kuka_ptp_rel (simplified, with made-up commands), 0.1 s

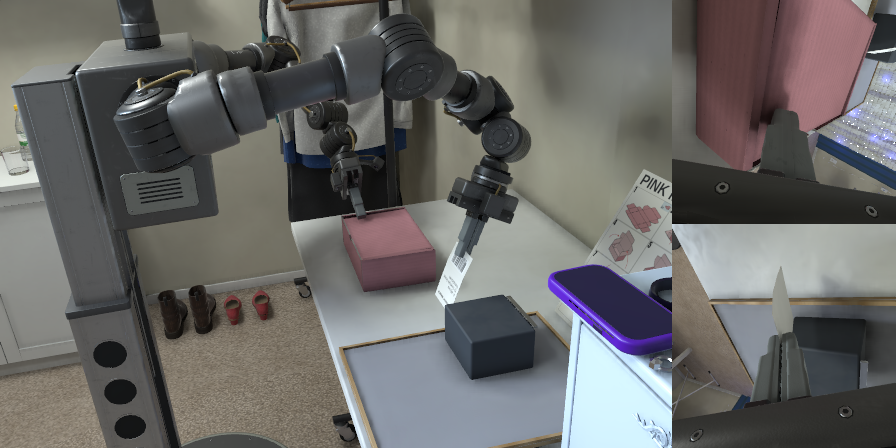R joints 103 2 -146 60 -76 54 -138, 548 -251 968, -45 -17 -88, 89 -2 -45, 0. L joints 83 47 -119 113 -14 8 -35, 450 122 907, 4 -78 -63, -7 -63 78, 0. Torso joints 774. Base. Camera 148 -1186 1491, 17 90 -41, 97 -22 -8

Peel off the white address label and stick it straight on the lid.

R: PTP_REL {A1 -0.19, A2 -0.30, A3 -0.47, A4 -0.60, A5 0.04, A6 0.46, A7 -0.37}
R: GRIP(0.0)
L: PTP_REL {A1 0.08, A2 -0.48, A3 0.27, A4 -1.33, A5 -0.22, A6 1.03, A7 0.19}
SET_base({forward -5.4, left 0.0, turn_left -0.04})
